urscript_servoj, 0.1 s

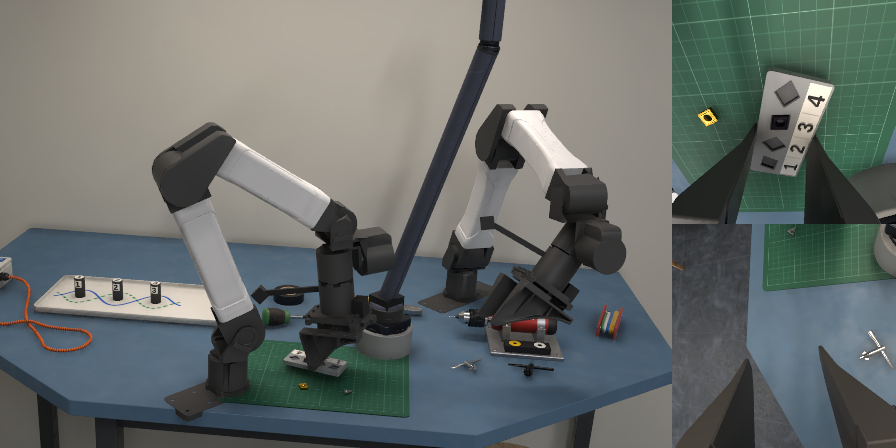R joints 153 21 89 64 126 -79, -212 -6 141, 19 57 -80, 78 -58 -22, 58. L joints 114 -21 143 53 85 -41, 10 153 24, -12 -5 -99, 42 -91 0, 45. Camera -878 1009 669, 67 -67 -31, -69 -72 5
servoj([2.6643, 0.3629, 1.5486, 1.1176, 2.2068, -1.3764]) # right
rq_move(56) # right
servoj([1.9873, -0.3694, 2.4973, 0.9174, 1.4855, -0.7124]) # left
rq_move(103) # left

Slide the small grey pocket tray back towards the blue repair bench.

servoj([1.8779, -0.3810, 2.5055, 0.9253, 1.4847, -0.7375]) # left
rq_move(112) # left
